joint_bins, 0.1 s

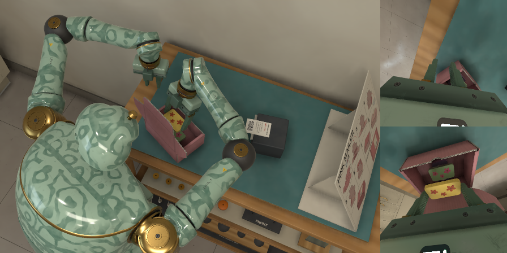R joints 111 4 -84 79 -108 124 41, 457 41 132, -37 4 -93, -10 -99 0, 79. L joints 125 45 -98 110 -112 110 61, 501 197 134, 1 0 -100, 53 -85 1, 30. Torso joints 183. Base. Camera -36 -482 1358, 36 33 -87, 69 -72 1

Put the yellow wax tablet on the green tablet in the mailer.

127 128 128 129 128 127 130 169 128 128 128 128 128 128 128 70 128 128 128 128
